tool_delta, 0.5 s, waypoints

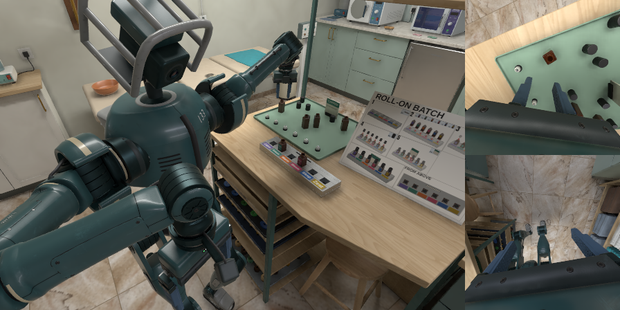R -71 453 251, 0 100 0, -64 0 -77, 110. L 231 563 1244, -2 100 -1, 100 2 0, 42. Base. Camera 685, -2 60 80, 100 4 0

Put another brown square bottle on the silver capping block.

R500500500500500500500 L545507520500501559500
